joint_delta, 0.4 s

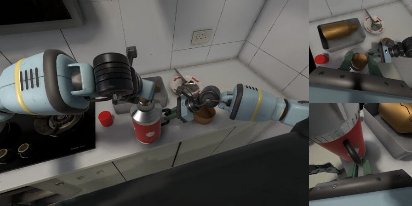R joints 63 59 -71 109 -93 39 -31, 455 -174 101, 26 66 -70, 93 -36 0, 14. L joints 101 15 -84 111 -125 76 63, 455 -79 281, 50 -38 -78, -60 -80 1, 43. Torso joints 489. Base. Head -16 49. Camera 125 -21 609, 63 -18 -76, -27 -96 0

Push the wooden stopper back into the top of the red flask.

R500501500503494498502487 L502501502501505502499510
